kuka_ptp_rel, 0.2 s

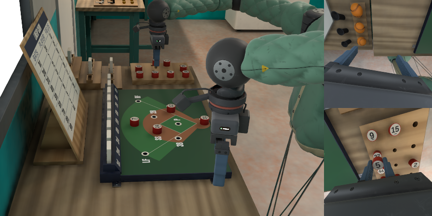R joints 88 63 -87 118 -91 91 -139, 672 -324 909, 1 0 -100, 24 -97 1, 28. L joints 34 125 -33 129 116 -76 17, 419 591 1062, 0 0 -100, 0 -100 0, 110. Torso joints 565. Base. Camera 457 1313 1538, 10 -89 -45, -99 -13 4

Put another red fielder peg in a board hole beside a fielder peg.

R: PTP_REL {A1 0.22, A2 -3.31, A3 0.18, A4 2.51, A5 0.25, A6 0.43, A7 5.82}
R: GRIP(0.0)
L: PTP_REL {A1 0.07, A2 0.06, A3 0.06, A4 -0.02, A5 0.10, A6 -0.08, A7 -0.05}
SET_torso({t1 -1.0})
